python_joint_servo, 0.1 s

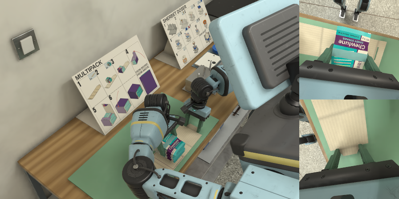R joints 90 44 -81 108 -106 78 -28, 463 -170 23, 0 16 -99, 100 0 0, 53. L joints 98 12 -80 81 -91 101 -112, 462 25 80, -32 0 -95, 0 100 0, 75. Torso joints 414. Base. Camera 72 658 1017, 45 -58 -68, -80 -61 0
right.servo_j([1.574, 0.769, -1.420, 1.879, -1.854, 1.367, -0.486])
right.gripper.move(0.053)
left.servo_j([1.713, 0.214, -1.393, 1.409, -1.586, 1.754, -1.949])
left.gripper.move(0.075)
torso.move(0.414)
base.move(0.000, 0.000, 0.000)

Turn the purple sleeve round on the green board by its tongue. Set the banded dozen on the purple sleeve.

right.servo_j([1.574, 0.769, -1.420, 1.878, -1.854, 1.367, -0.486])
right.gripper.move(0.072)
left.servo_j([1.707, 0.214, -1.396, 1.405, -1.592, 1.748, -1.950])
left.gripper.move(0.065)
